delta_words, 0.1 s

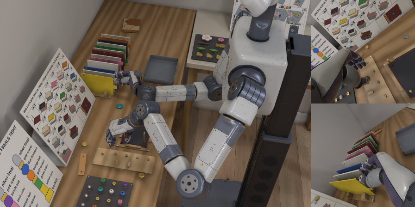R -121 1234 1566, -93 27 26, 26 -2 96, 1, tips 15 40 123, 21 56 125, 4 56 125, -13 55 122, -28 56 110. L -70 1230 1170, 0 100 0, 99 0 -17, 31, tips 15 -24 125, 21 -70 126, 4 -70 126, -12 -70 122, -28 -72 110. Base. Camera 1325, 4 66 75, 100 -6 0

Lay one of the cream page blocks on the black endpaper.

R right 0 close 1t502519492i499489496m500495498r501495498l500499500 L right 0 close 1t500500500i500501500m500500500r500500500l500500500 B500500500
